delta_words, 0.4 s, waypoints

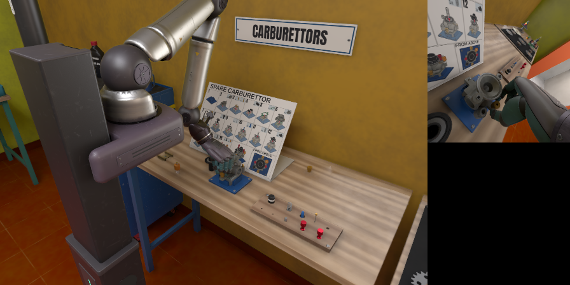R 19 592 850, 0 100 0, 90 0 -43, 11, tips 17 28 125, 15 62 126, 7 45 70, -10 42 62, -21 41 55. Base. Camera 657, -1 48 87, 100 2 0

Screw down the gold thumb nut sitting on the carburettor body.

R near 1 close 8t486506500i513494500m500500499r500500499l500500500 B500500500
